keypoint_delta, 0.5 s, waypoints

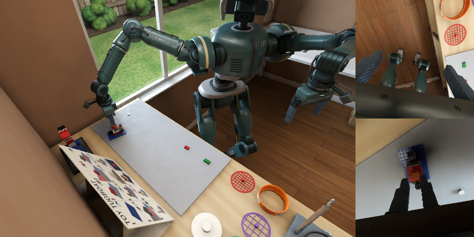R -375 692 735, 0 100 0, -49 0 87, 20. L 433 486 518, 0 100 0, -96 0 -28, 110. Base. Camera 797, -3 68 73, 100 4 0

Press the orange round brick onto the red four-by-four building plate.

R561404521518499465480499533 L500500500501501500501500500 B500500500
